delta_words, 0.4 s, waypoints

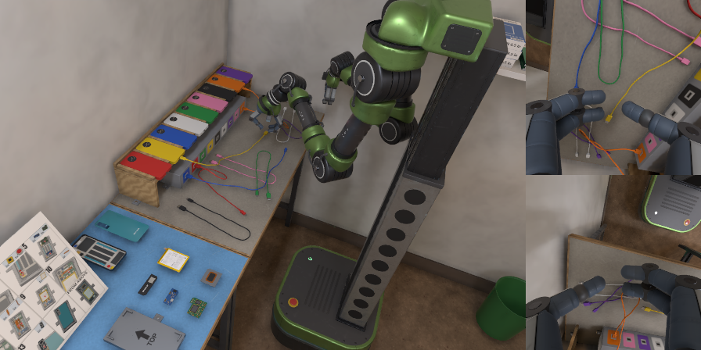R 362 921 1502, -7 100 4, -4 3 -100, 18, tips 0 -18 130, 12 17 131, -12 17 131. L 94 922 1255, -2 100 7, -99 -3 11, 19, tips 0 18 129, 12 -17 131, -12 -17 131. Base. Camera 1063, 6 68 73, 100 -9 0

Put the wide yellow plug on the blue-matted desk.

R right 0 tipaway 0t500500500i500501500m500500500 L right 10 down 52 away 144 cw 19 close 1t500500500i500500500m500500500 B500500500
